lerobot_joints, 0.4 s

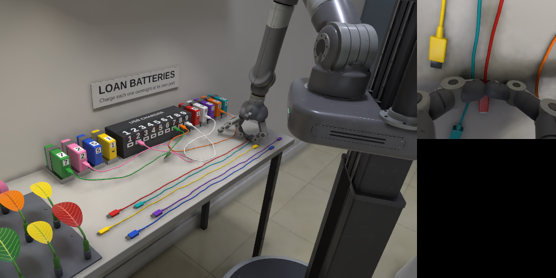R joints 68 54 6 120 148 -4 167, 273 -374 5, 7 -2 -100, 95 -30 7, 0, tips 0 -13 158, 30 120 161, 0 7 160, -30 121 160. Torso joints 869. Base. Camera 223 848 608, 16 -88 -46, -97 -22 8
{"j1.pos": 68.0, "j2.pos": 54.5, "j3.pos": 6.1, "j4.pos": 119.9, "j5.pos": 147.9, "j6.pos": -4.4, "j7.pos": 167.1, "grip.pos": 0, "thumb_x.pos": 0.0, "thumb_y.pos": -12.8, "thumb_z.pos": 157.6, "index_x.pos": 30.3, "index_y.pos": 120.0, "index_z.pos": 161.1, "middle_x.pos": 0.0, "middle_y.pos": 7.1, "middle_z.pos": 160.1, "ring_x.pos": -30.3, "ring_y.pos": 120.6, "ring_z.pos": 160.4, "t1.pos": 868.5, "forward.pos": 0.0, "left.pos": 0.0, "turn_left.pos": 0.0}

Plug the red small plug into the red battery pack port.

{"j1.pos": 69.4, "j2.pos": 51.7, "j3.pos": 7.7, "j4.pos": 121.3, "j5.pos": 148.5, "j6.pos": -6.2, "j7.pos": 167.1, "grip.pos": 0, "thumb_x.pos": 0.0, "thumb_y.pos": 8.9, "thumb_z.pos": 140.9, "index_x.pos": 30.3, "index_y.pos": 107.7, "index_z.pos": 169.9, "middle_x.pos": 0.0, "middle_y.pos": -27.5, "middle_z.pos": 129.9, "ring_x.pos": -30.3, "ring_y.pos": 108.2, "ring_z.pos": 169.3, "t1.pos": 868.5, "forward.pos": 0.0, "left.pos": 0.0, "turn_left.pos": 0.0}
